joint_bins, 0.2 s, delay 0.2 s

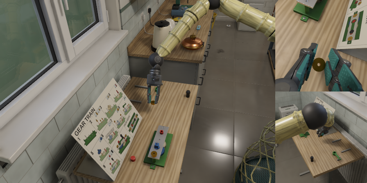R joints 117 34 37 91 -22 -35 110, 847 -139 95, 12 56 -82, 98 -21 0, 27. Torso joints 617. Camera 874 882 924, 5 -80 -60, -100 -1 -6

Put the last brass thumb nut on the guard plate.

127 116 133 130 126 130 134 38 128
